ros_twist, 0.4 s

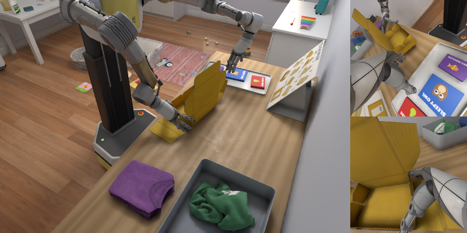R 555 -55 812, 0 75 -66, 95 -21 -24, 104, tips 6 -40 114, 42 129 126, 6 148 124, -12 144 108. L 587 413 906, 2 24 -97, 8 97 24, 101, tips 13 -19 137, 26 -136 122, 6 -138 128, -12 -131 123. Base. Camera 1130 -756 1633, -48 55 -68, 75 66 0

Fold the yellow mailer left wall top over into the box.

right_twist: {linear: {x: 0.000, y: 0.000, z: 0.000}, angular: {x: 0.00, y: 0.00, z: 0.00}}
right_gripper: {position: 0.104}
right_thumb: {thumb_x: 0.000, thumb_y: 0.000, thumb_z: 0.000}
right_index: {index_x: 0.000, index_y: 0.000, index_z: 0.000}
right_middle: {middle_x: 0.000, middle_y: 0.000, middle_z: 0.000}
right_ring: {ring_x: 0.000, ring_y: 0.000, ring_z: 0.000}
left_twist: {linear: {x: 0.000, y: 0.000, z: 0.000}, angular: {x: 0.00, y: 0.00, z: 0.00}}
left_gripper: {position: 0.043}
left_thumb: {thumb_x: 0.020, thumb_y: -0.094, thumb_z: -0.057}
left_index: {index_x: 0.003, index_y: -0.023, index_z: -0.025}
left_middle: {middle_x: -0.001, middle_y: -0.037, middle_z: -0.026}
left_ring: {ring_x: -0.011, ring_y: -0.040, ring_z: -0.031}
cmd_vel: {linear: {x: 0.000, y: 0.000}, angular: {z: 0.000}}
